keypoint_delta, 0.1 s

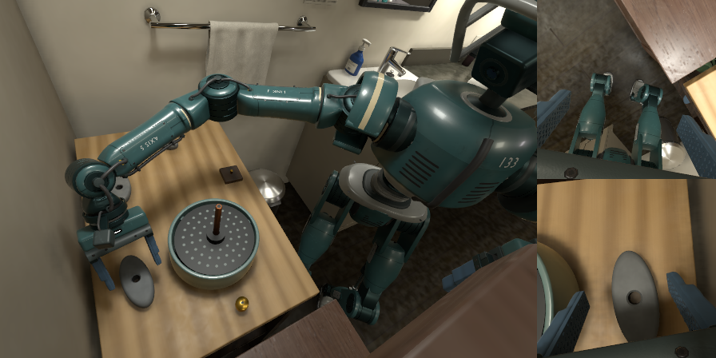R -162 565 213, 32 86 -39, -78 1 -62, 81. L 428 356 132, 0 100 0, -94 0 33, 110. Base. Camera 640, 15 73 66, 98 -20 0

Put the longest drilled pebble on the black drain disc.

R501506499498500499498500499 L500500500 B500500500
